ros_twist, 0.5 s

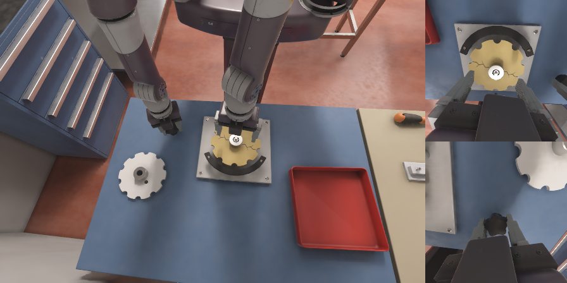R 389 -192 897, 0 0 -100, 51 -86 0, 45. L 393 38 977, 1 1 -100, 0 -100 -1, 94. Base. Camera 649 60 1498, -37 -15 -92, -25 97 -6

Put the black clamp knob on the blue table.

right_twist: {linear: {x: -0.001, y: 0.000, z: 0.000}, angular: {x: 0.00, y: 0.00, z: 0.00}}
right_gripper: {position: 0.035}
left_twist: {linear: {x: -0.001, y: -0.002, z: -0.003}, angular: {x: 0.00, y: 0.00, z: 0.00}}
left_gripper: {position: 0.094}
cmd_vel: {linear: {x: 0.000, y: 0.000}, angular: {z: 0.000}}
